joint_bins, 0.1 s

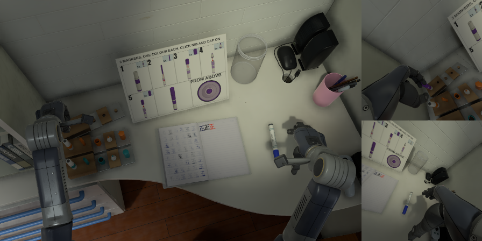R joints -57 34 52 119 -27 -98 -13, 457 -130 206, 0 0 -100, 100 0 0, 96, tips 15 -12 123, 21 106 124, 4 106 125, -13 107 122, -28 104 102. L joints 76 54 -57 80 41 -72 7, 507 537 174, 2 1 -100, -92 -39 -2, 20, tips 15 -29 124, 24 -64 126, 6 -64 126, -10 -41 65, -21 -39 59. Torso joints 580. Base. Camera 137 178 1132, 39 1 -92, 7 -100 1

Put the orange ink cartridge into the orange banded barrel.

128 128 128 128 128 128 128 255 128 128 128 128 128 128 128 128 128 128 128 128 128 128 128 130 120 124 127 123 132 126 40 128 127 127 128 129 127 128 130 127 128 128 128 128 128 128 128 128 128 128
